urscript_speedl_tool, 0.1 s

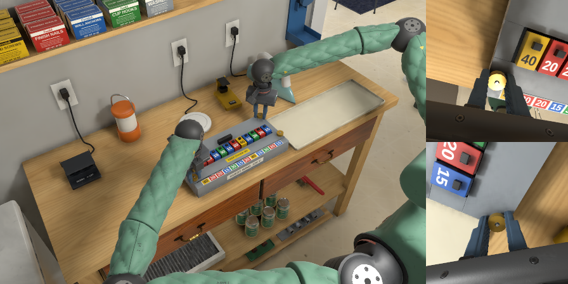R 153 996 1107, 0 100 -1, -95 0 32, 23. L -97 998 802, 0 100 0, 80 0 59, 23. Base. Camera 1066, -2 72 70, 100 3 0

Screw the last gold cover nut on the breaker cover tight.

speedl(in_tool([0.000, 0.000, 0.000, 0.00, 0.00, 0.00]), a=5) # right
rq_move(220) # right
speedl(in_tool([0.000, 0.000, 0.000, 0.00, 0.00, 0.00]), a=5) # left
rq_move(220) # left
set_base([0.000, 0.000, 0.00])
